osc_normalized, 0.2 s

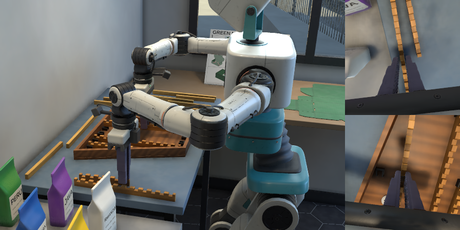R 431 -34 898, -3 0 -100, 5 100 0, 9. L 408 360 903, 0 0 -100, -9 -100 0, 16. Base. Camera 91 1547 1617, 14 -91 -39, -99 -16 2

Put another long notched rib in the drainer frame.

[-0.001, 0.000, -0.038, 0.000, 0.000, 0.000, 1.00, 0.000, -0.001, -0.095, 0.000, 0.000, 0.000, 0.59, 0.000, 0.000, 0.000]
